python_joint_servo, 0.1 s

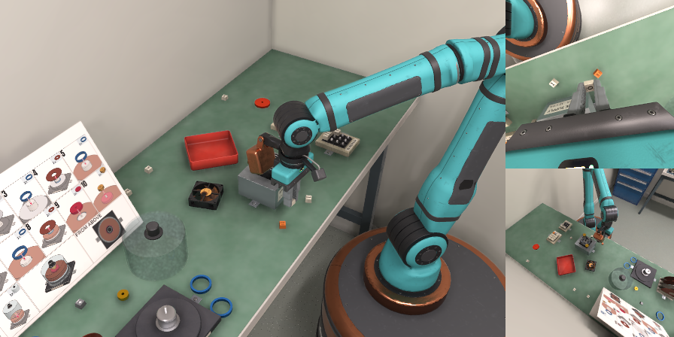R joints -56 -19 125 0 74 52, 278 327 889, 0 1 -100, -7 100 1, 16. Base. Camera -305 1113 1817, 51 -57 -65, -75 -67 -1
arm.servo_j([-0.981, -0.332, 2.174, 0.006, 1.290, 0.906])
arm.gripper.move(0.016)
base.move(0.000, 0.000, 0.000)

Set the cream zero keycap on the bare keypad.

arm.servo_j([-0.845, -0.413, 2.224, -0.001, 1.332, 1.094])
arm.gripper.move(0.011)
